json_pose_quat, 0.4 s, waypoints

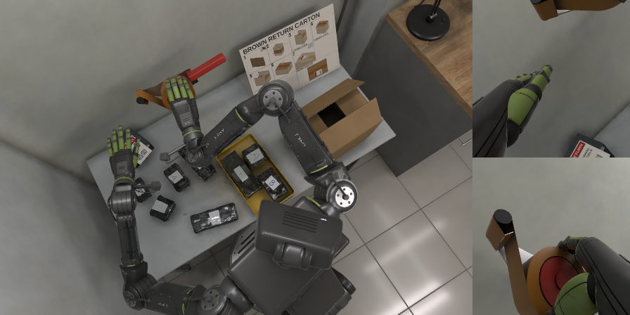R 614 -94 425, 77 -35 -53, 48 -23 85, 96, tips 15 -4 125, 21 112 119, 4 113 121, -13 110 120, -28 107 100. L 612 136 307, 40 -24 -89, -77 44 -46, 28, tips 56 -104 75, 26 -140 101, 5 -154 102, -18 -145 97, -40 -123 86. Base. Camera 57 72 1482, 25 -15 -96, -68 -73 -6
{"right": {"position": [0.614, -0.094, 0.425], "rotation": [0.407, 0.739, 0.468, 0.264], "gripper": 0.096, "thumb": [0.015, -0.004, 0.125], "index": [0.021, 0.112, 0.119], "middle": [0.004, 0.113, 0.121], "ring": [-0.013, 0.110, 0.120], "little": [-0.028, 0.107, 0.100]}, "left": {"position": [0.612, 0.136, 0.307], "rotation": [0.113, -0.487, 0.840, -0.211], "gripper": 0.028, "thumb": [0.056, -0.104, 0.075], "index": [0.026, -0.140, 0.101], "middle": [0.005, -0.154, 0.102], "ring": [-0.018, -0.145, 0.097], "little": [-0.040, -0.123, 0.086]}, "base": [0.000, 0.000, 0.000]}

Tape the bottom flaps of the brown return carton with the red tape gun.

{"right": {"position": [0.610, -0.098, 0.428], "rotation": [0.409, 0.737, 0.468, 0.266], "gripper": 0.086, "thumb": [0.014, 0.026, 0.126], "index": [0.021, 0.100, 0.123], "middle": [0.005, 0.099, 0.123], "ring": [-0.012, 0.105, 0.122], "little": [-0.028, 0.109, 0.100]}, "left": {"position": [0.609, 0.133, 0.309], "rotation": [0.115, -0.486, 0.840, -0.210], "index": [0.027, -0.144, 0.096], "middle": [0.004, -0.153, 0.102], "little": [-0.039, -0.122, 0.086]}, "base": [-0.049, -0.038, -0.053]}
